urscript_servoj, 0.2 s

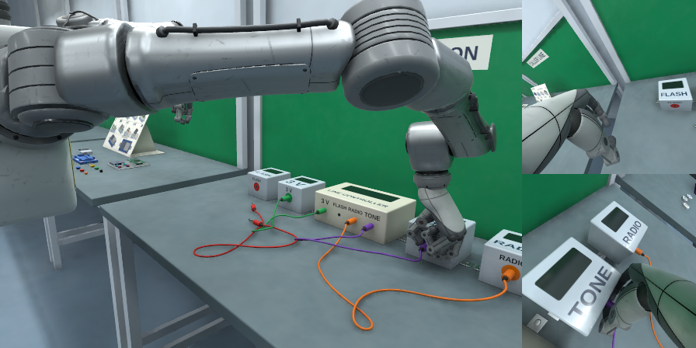R joints 82 65 -107 61 -76 64 -80, 695 -431 36, 4 47 -88, 2 -88 -47, 5, tips 18 37 121, 19 68 122, 7 49 67, -11 47 60. L joints 101 74 -83 123 -105 94 -70, 524 244 254, 3 -4 -100, -76 -64 1, 9, tips 17 -33 122, 18 -69 124, 7 -47 80, -11 -43 71. Torso joints 670. Base. Camera -13 -731 376, 63 73 -25, 76 -65 0
servoj([1.4330, 1.1262, -1.8588, 1.0668, -1.3200, 1.1092, -1.3904]) # right
rq_move(242) # right
set_thumb([0.018, 0.037, 0.121]) # right
set_index([0.019, 0.068, 0.122]) # right
set_middle([0.007, 0.049, 0.067]) # right
set_ring([-0.011, 0.047, 0.060]) # right
servoj([1.7662, 1.2952, -1.4486, 2.1523, -1.8328, 1.6368, -1.2219]) # left
rq_move(233) # left
set_thumb([0.017, -0.033, 0.122]) # left
set_index([0.018, -0.069, 0.124]) # left
set_middle([0.007, -0.047, 0.080]) # left
set_ring([-0.011, -0.043, 0.071]) # left
set_torso([0.670])
set_base([0.000, 0.000, 0.0000])

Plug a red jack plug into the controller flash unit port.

servoj([1.4702, 1.1851, -1.8574, 1.1373, -1.3331, 1.1350, -1.3840]) # right
rq_move(235) # right
set_thumb([0.017, 0.033, 0.122]) # right
set_index([0.018, 0.068, 0.123]) # right
set_middle([0.007, 0.048, 0.073]) # right
set_ring([-0.011, 0.046, 0.065]) # right
servoj([1.7667, 1.2958, -1.4484, 2.1544, -1.8327, 1.6375, -1.2204]) # left
set_thumb([0.018, -0.033, 0.122]) # left
set_base([0.000, 0.000, 0.0002])
